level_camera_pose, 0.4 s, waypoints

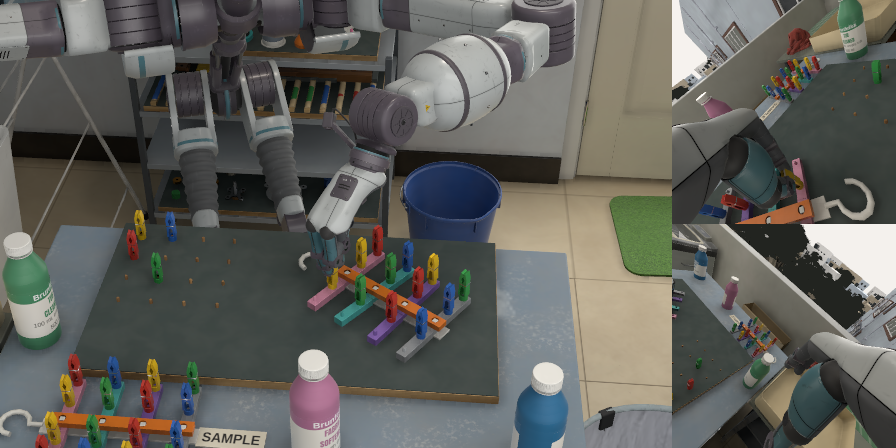R -567 877 1442, 0 100 0, 25 0 -97, 119, tips 21 -14 152, 30 130 154, 6 130 155. L -16 1153 1338, -1 100 -3, 51 4 86, 0, tips 23 -42 153, 25 -68 155, 9 -56 79. Camera 1240, -1 63 78, 100 1 0
R358719610500600500525500403119t500500500i500500500m500500500 L496788584499600497551504586000t500500500i500500500m500500500

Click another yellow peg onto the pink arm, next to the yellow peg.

L497793584499600497552504586000t505465485i507534483m500501500
